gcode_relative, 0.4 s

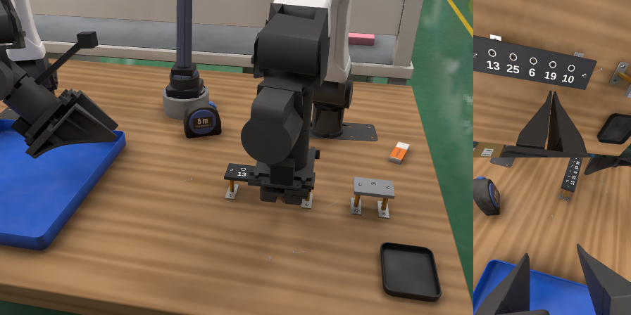R 269 -65 100, -2 69 -72, 91 32 27, 75. L 338 224 42, 1 1 -100, 9 100 1, 3. Camera 892 211 469, -83 -9 -55, -11 99 0

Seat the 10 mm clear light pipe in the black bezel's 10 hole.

T2 G91 G1 X-2.7 Y1.9 Z0.4 A0.0 B0.0 C0.0 S2.0
